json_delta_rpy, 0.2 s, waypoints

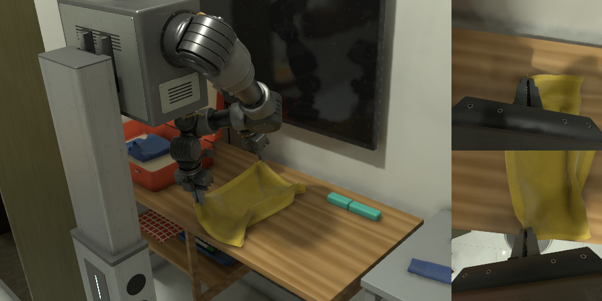R 221 16 848, 21 6 -98, 32 -95 1, 4. L 563 65 848, 38 -6 -92, -12 -99 2, 4. Base. Camera -670 -1122 1727, 60 67 -44, 72 -69 -7

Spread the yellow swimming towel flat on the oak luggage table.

{"right": {"position": {"x": 5.0, "y": -17.6, "z": 24.9}, "rotation": {"roll": -2.0, "pitch": -0.8, "yaw": 3.0}, "grip": 0.02}, "left": {"position": {"x": 4.0, "y": 5.1, "z": 25.8}, "rotation": {"roll": -2.2, "pitch": -0.1, "yaw": 4.0}, "grip": 0.00}}
